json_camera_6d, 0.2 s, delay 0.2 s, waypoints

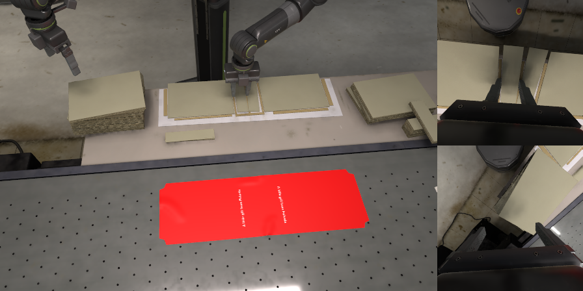R -445 -242 979, 0 54 84, 77 54 -35, 110. L 76 -187 1195, 0 54 84, 100 -8 5, 37. Camera 919, 0 -54 -84
{"right": {"position": [-0.445, -0.242, 0.979], "rotation": [0.643, -0.644, 0.414, 0.766, 0.539, -0.350], "gripper": 0.110}, "left": {"position": [0.076, -0.187, 1.195], "rotation": [-0.093, -0.836, 0.541, 0.996, -0.079, 0.049], "gripper": 0.037}}

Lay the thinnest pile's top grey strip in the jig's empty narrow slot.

{"right": {"position": [-0.445, -0.241, 0.978], "rotation": [0.643, -0.644, 0.415, 0.766, 0.538, -0.351], "gripper": 0.110}, "left": {"position": [0.075, -0.186, 1.196], "rotation": [-0.093, -0.836, 0.541, 0.996, -0.078, 0.052], "gripper": 0.047}}
